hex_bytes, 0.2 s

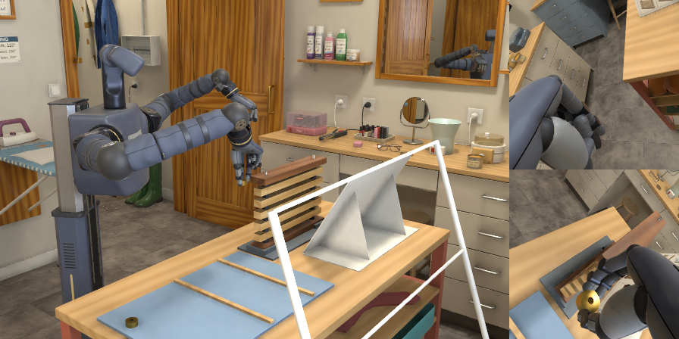R -34 430 1480, 0 100 0, 28 -1 96, 19, tips 16 28 124, 24 63 126, 5 62 125, -10 43 56, -22 42 51. L -29 413 2176, 3 100 -1, -99 3 17, 0, tips 21 -44 80, 17 -47 124, 6 -44 74, -10 -40 66, -22 -39 60. Base. Camera 687, 0 26 97, 100 0 0

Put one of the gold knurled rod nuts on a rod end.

7E98117917F780154DF38800800800800800800800800800800800800800800800800800800800800800FFF800800800800800800800800800800800800800800800800800800
